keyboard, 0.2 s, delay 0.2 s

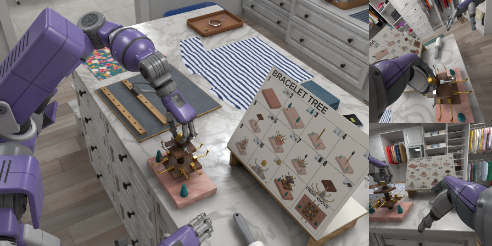R -6 863 612, 8 64 77, 88 -41 25, 96, tips 15 -12 123, 21 106 124, 4 106 125, -13 107 122. L -17 814 908, 0 100 1, -77 0 63, 17, tips 16 -31 124, 23 -62 125, 6 -63 125, -10 -43 56. Base. Camera 1904, 0 64 77, 100 0 0

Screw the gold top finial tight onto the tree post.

L> e22 x15
